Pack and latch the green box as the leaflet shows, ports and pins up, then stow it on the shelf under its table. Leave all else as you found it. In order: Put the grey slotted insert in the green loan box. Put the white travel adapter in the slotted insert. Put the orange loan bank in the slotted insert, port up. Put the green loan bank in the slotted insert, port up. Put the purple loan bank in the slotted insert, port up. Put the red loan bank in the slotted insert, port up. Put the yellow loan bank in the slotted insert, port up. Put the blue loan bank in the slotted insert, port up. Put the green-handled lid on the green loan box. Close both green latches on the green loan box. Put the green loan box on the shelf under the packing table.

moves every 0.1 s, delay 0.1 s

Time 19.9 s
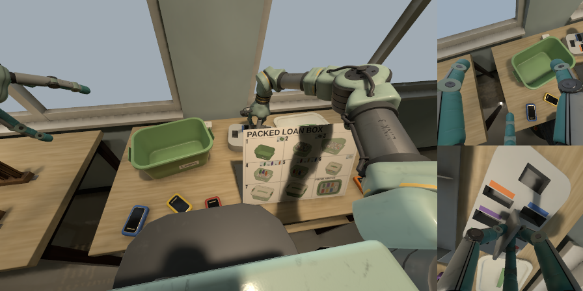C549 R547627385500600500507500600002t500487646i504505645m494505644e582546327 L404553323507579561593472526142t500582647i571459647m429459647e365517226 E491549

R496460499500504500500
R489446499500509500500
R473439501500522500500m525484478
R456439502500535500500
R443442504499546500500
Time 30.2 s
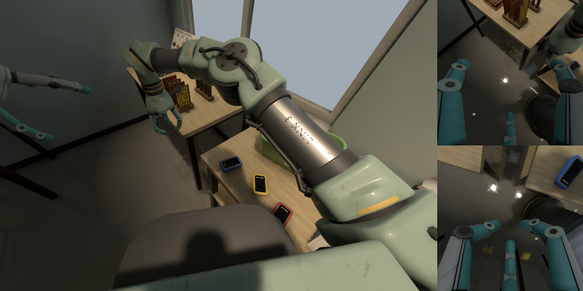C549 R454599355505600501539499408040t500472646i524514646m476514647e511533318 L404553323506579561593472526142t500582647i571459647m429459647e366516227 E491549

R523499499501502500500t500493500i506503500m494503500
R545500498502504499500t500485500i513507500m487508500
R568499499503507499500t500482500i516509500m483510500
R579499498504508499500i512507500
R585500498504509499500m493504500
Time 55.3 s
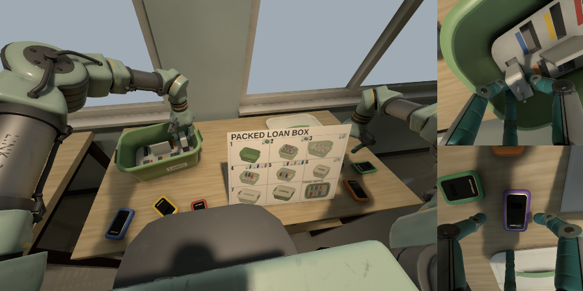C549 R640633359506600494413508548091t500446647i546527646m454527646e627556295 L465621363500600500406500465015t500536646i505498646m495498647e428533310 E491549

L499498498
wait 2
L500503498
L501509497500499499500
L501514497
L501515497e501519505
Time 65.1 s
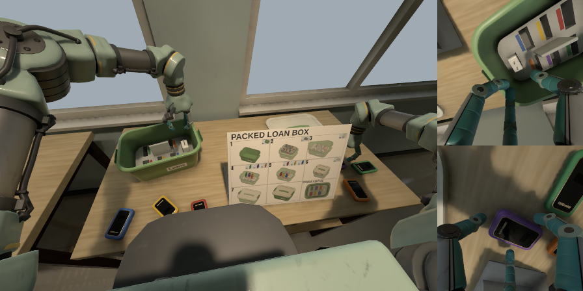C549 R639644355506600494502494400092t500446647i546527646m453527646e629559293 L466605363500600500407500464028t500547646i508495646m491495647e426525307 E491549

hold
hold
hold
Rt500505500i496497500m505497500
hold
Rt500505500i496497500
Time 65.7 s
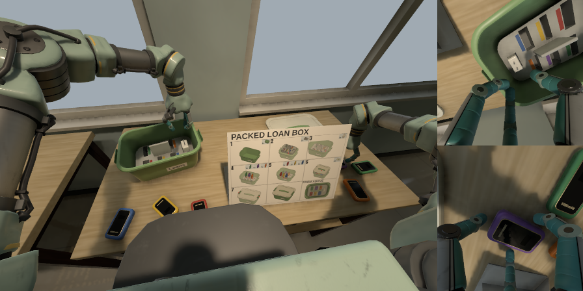C549 R639646355506600494502494400087t500449647i545526647m455526646e628560293 L466605363500600500407500464028t500547646i508495646m491495647e426525307 E491549

Rt500505500i495498500m504498500
Rt500505500i495498500m504498500
Rt500505500i496498500m504498500
Rt500505500i496497500m504498500
Rt500505500i496497500m504497500
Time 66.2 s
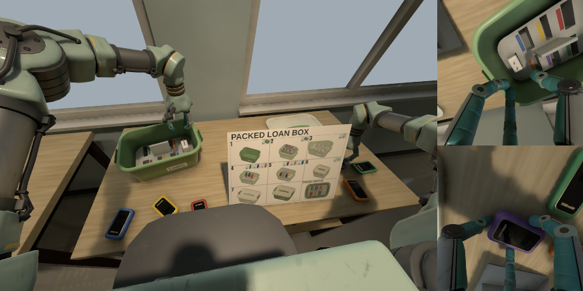C549 R639646355506600494502494400073t500456647i539522647m461522647e628560293 L466605363500600500407500464028t500547646i508495646m491495647e426525307 E491549

Rt500502500i496497500m504497500
Rt500499500i500501500m504498500
Rt500504499i496498499
Rt500508498i491495498m508496498
Rt500511498i487493497m511494497
Rm511494497
R499493499 L496494494501510498500
R499485499 L492487486502527495500
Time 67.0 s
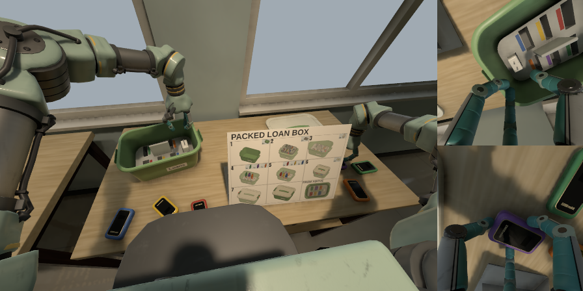C549 R639646355506600494502494400065t500461646i536520646m465520646e628560293 L466605363500600500407500464028t500547646i508495646m491495647e426525307 E491549

R499469500m511495497 L487479478503543493500
R498451501500501501500 L484474473505554491500
R497437507500503503500t500508498i489495498m511494498e496474504 L483472471507558490500
R496428516500507505500t500507499i493496499m507495499e488470515 L483472471508560490500
R496428523499509506500t500499502i502501503m497501503 L484474473509557491500
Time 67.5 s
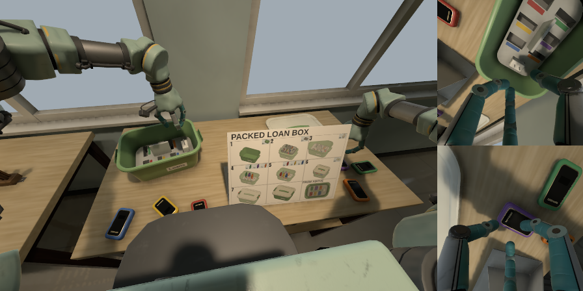C549 R639631357505600494501494400040t500471644i523513644m476514644e630555292 L461597355511599502403510523028t500547646i508495646m491495647e413521301 E491549

R496446520499508505500t500500502i501501503m499501503 L488481481508541494500
R497468512t500501502i500500503m500500503 L493489488505524496500
R498486504t500504501i497498501m503499501
Rt500504500i496498500m504498500
Rt500505500i495497500m505497500 L500498498500501500500
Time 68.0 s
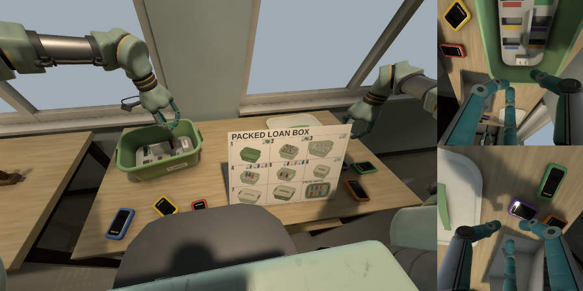C549 R639615363499600493493493401036t500474647i522513647m477513647e625547298 L459591349519598504424513563028t500547646i508495646m491495647e402520294 E491549

Rt500505500i495497500m505497500
Rt500505500i495497500m505497500
Rt500505500i495497500m505497500
Rt500505500i495497500m505497500
Rt500505500i495497500m505497500
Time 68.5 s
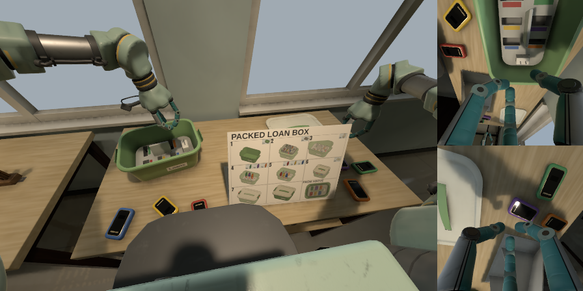C549 R638615363499600493493493401020t500482647i515509647m484509647e625547298 L458591349519598503424513564028t500547646i508495646m491495647e402520294 E491549

Rt500505500i495497500m505497500
Rt500505500i494497500m505497500
Rt500505500i494497500m505497500
Rt500505500i494497499m505497499
Rt500505500i495497499m505497499
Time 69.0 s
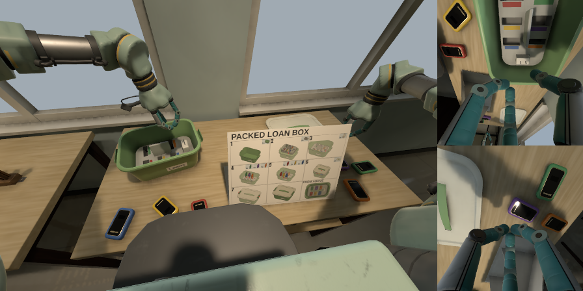C549 R638615363499600493493493401003t500490647i507504647m491505647e625547298 L458591349519598503424513564028t500547646i508495646m491495647e402520294 E491549

R500500492501492500500t500493500i508504500m493504500
R501503479501474502500t500483499i516509499m486509499
R502506466502457503500t500477499i522513499m479512499
R503508457502445503500t500474500i524514500m476514500
R503509454503440503500t500474500i524514500m475514500
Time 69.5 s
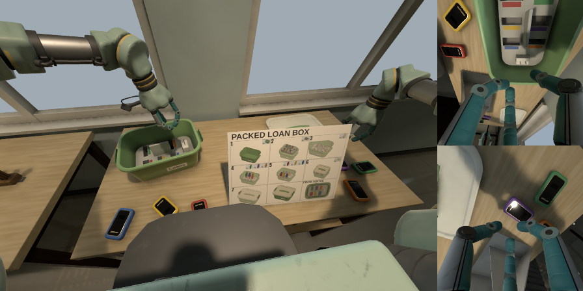C549 R639617357499600494521494402038t500472646i523513647m477513646e629547293 L459591349519598503424513564028t500547646i508495646m491495647e402520294 E491549

R502510453503438503500t500479500i520512500m480512500
R502511454502437503500t500487500
R502511454502437502500
R502510454502437502500
R502510453502437501500i501500500m499500500
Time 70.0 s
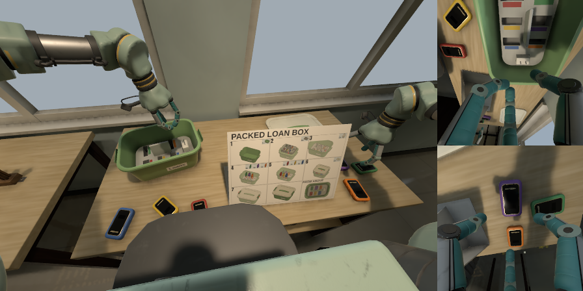C549 R640621342500600496582498443091t500446647i546527647m454527646e639551274 L458591350519598503424513564028t500547646i508495646m491495647e402520295 E491549

R503510454502437501500
R503512454502438501500
R503518458501443501500e506519459
R502528465501452500500
R501530475501466500500
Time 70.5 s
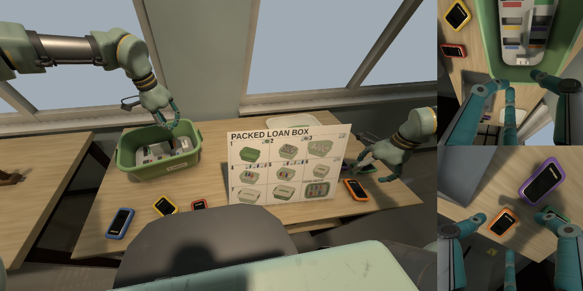C549 R642627323500600500596500529092t500446647i547527647m453527646e645558255 L458591350519598503424513564028t500547646i508495646m491495647e402520295 E491549

R499523485500480500500
R499511492
hold
hold
hold
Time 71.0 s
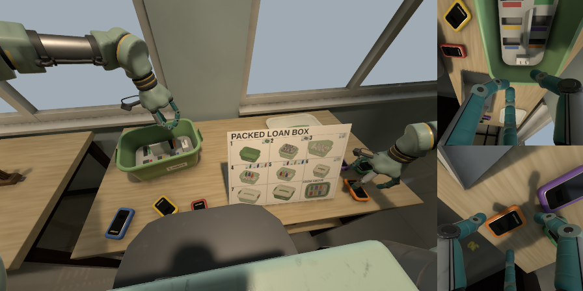C549 R642634319500600500586500550092t500446647i547527647m453527646e645561249 L458591350519598503424513564028t500547646i508495646m491495647e402520295 E491549

hold
R500510499501500500500
R501522498
R501530498e500493512
R500530498e499492514
R500524499e499492514
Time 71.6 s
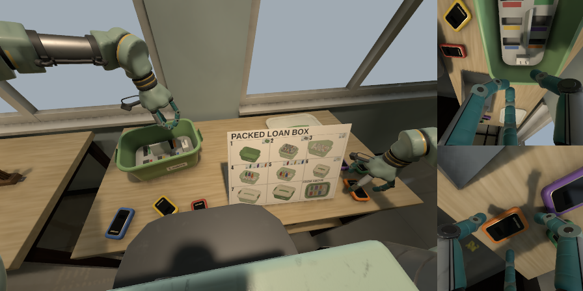C549 R643641318500600500586500550092t500446647i547527647m453527646e645561250 L458591350519598503424513564028t500547646i508495646m491495647e402520295 E491549

R499517499
R499509499
hold
hold
hold
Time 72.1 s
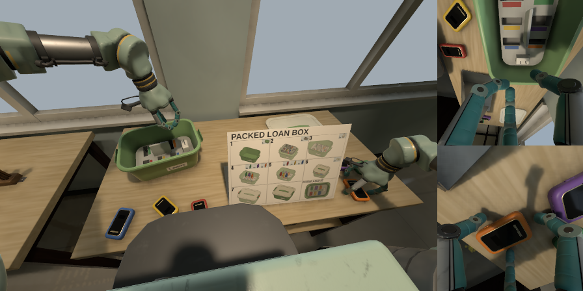C549 R643647318500600500586500550092t500446647i547527647m453527646e645559253 L458591350519598503424513564028t500547646i508495646m491495647e402520295 E491549

hold
Rt500505500i496498500m505497500
hold
Ri496498500
Rt500505500i496498500m504498500
Ri496498500m504498500
Rt500505500i496497500m504498500
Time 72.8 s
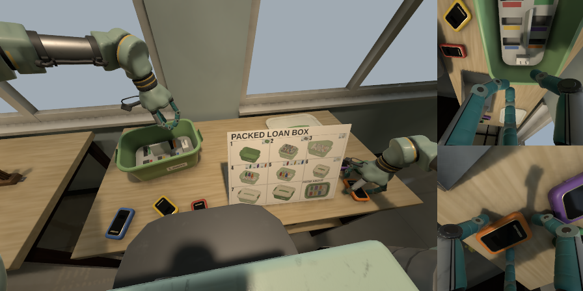C549 R643647318500600500586500550081t500452647i542525647m458524646e645559253 L458591350519598503424513564028t500547646i508495646m491495647e402520295 E491549

Rt500505500i496497500m504498500
Rt500505500i496497500m504498500
Rt500505500i495498500m504497500
Rt500501500i495498500m500499500
Rt500501500i499500500m500499500
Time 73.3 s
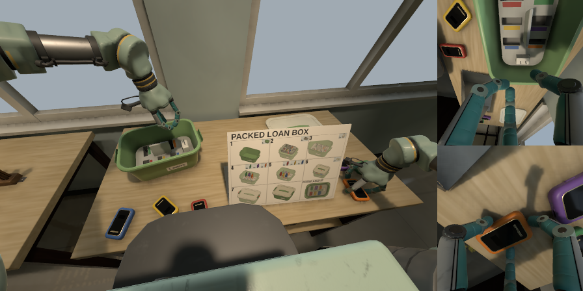C549 R643647318500600501586500550068t500458647i536521647m463522647e645559253 L458591350519598503424513564028t500547646i508495646m491495647e402520295 E491549

Rt500507498i492495498m508495498
Rt500514497i485491496m517491496
Rt500518495i480488493m522488493
Rm520487494
Ri482489494
Ri487492496m518485494
Ri491495498m517483494
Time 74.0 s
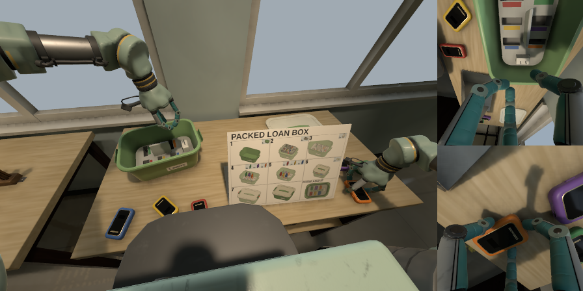C549 R643647318500600500586500550057t500461646i527515645m467523646e645559253 L458591350519598503424513564028t500547646i508495646m491495647e402520295 E491549

hold
Rm516481494
hold
R499493499m515481494
R499486499
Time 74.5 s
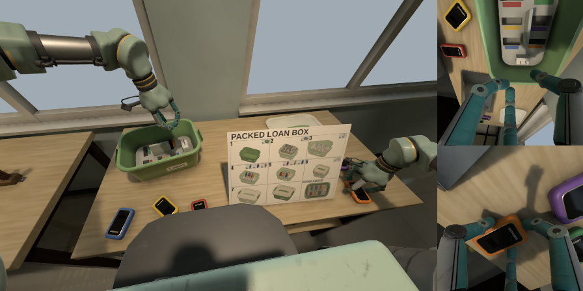C549 R643647318500600500586500550058t500461646i527516645m466522646e645559253 L458591350519598503424513564028t500547646i508495646m491495647e402520295 E491549

R499471499i493496497m514480494
R499454499500501501500
R500437499499503502500
R500426499499506504500i495496498
R500419499498509506500
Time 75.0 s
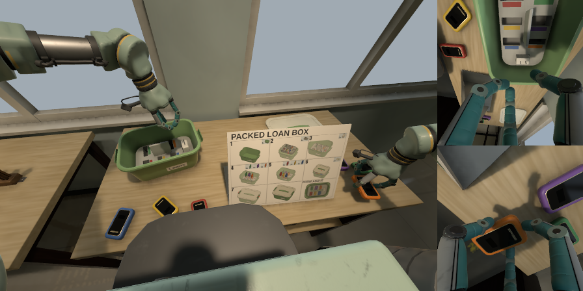C549 R643633319499600500587501549058t500460646i525516644m465521646e645559249 L458591350519598503424513564028t500547646i508495646m491495647e402520295 E491549

R500416498498512508500i496496499m515481493
R499415499497513509500
R497414499497514510500i497497499m515480493
R490416499496515511500
R479419498495516511500
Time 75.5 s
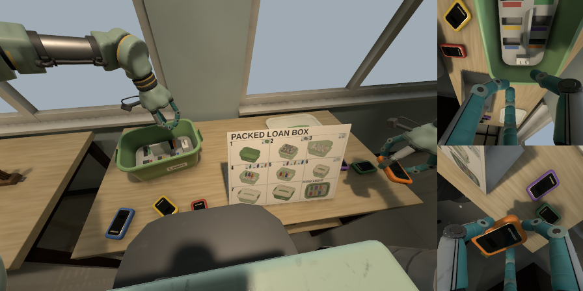C549 R643605318490599499593510537058t500460646i526516645m465521646e645556249 L458591350519598503424513564028t500547646i508495646m491495647e402520295 E491549

R463429498494517512500
R445442497494518512500t499516496i498497499
R432459497493517512500
R423475496493516511500
R419486495493515510500t499516496i499497500
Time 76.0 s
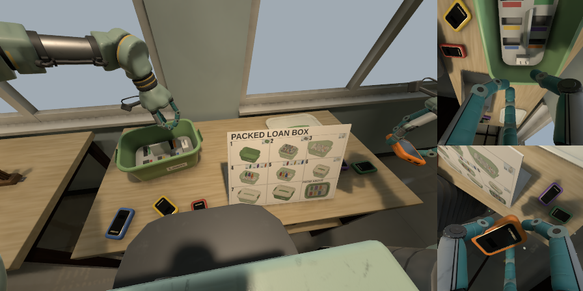C549 R625578318473596496595527512058t500460646i526516645m465520646e644552256 L458591350519598503424513564028t500547646i508495646m491495647e402520295 E491549

R417493494493514510500
R416497494493514510500
R415498494493513510500
R414499495493513510500
R414499495493513510500
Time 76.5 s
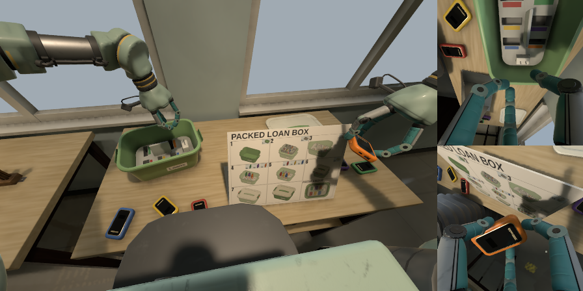C549 R597576316462592494593537493058t500460646i527515645m465521646e644551261 L458591350519598503424513564028t500547646i508495646m491495647e402520295 E491549

R414499495492513510500
R414499495492513510500
R414498494491512510500e485494540
R414498494491512510500
R415498495491512510500 L497495492503509498500
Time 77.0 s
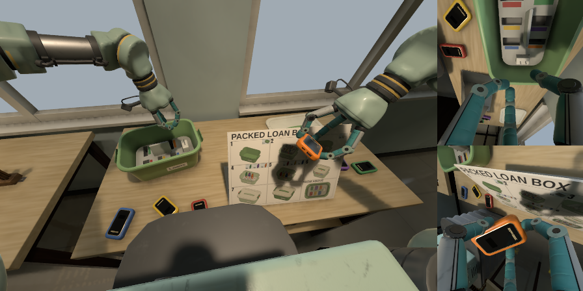C549 R561576315450586492584546472058t500460646i527515645m465521646e640550273 L459591350519598503424513564028t500547646i508495646m491495647e402520295 E491549

R414498495491512510500 L493490481507526496500
R414499494490512510500 L488485471511541494500
R413498494490512510500 L486482464514551493500
R414499494489511510500 L485481462517555493500
R414498495490511510500 L485481461519556493500
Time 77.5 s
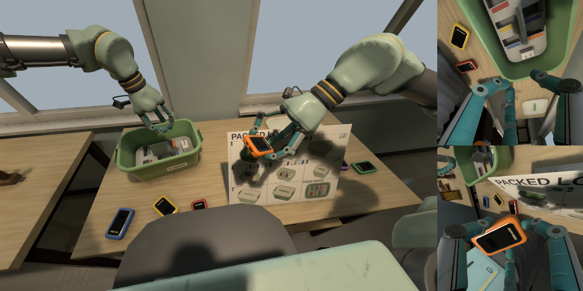C549 R532576313440580490574550455058t500460646i527515645m465521646e629548293 L456588343525597505451509586028t500547646i508495646m491495647e394520289 E491549

R414499495489511510500e444504556 L485481461520555493500
R414499495489510509500e439503554 L485481461522555493500
R414500494488510509500 L486480461523555493500
R414501495488510509500 L486480461525554493500
R416506495488510510500 L486481461526553494500
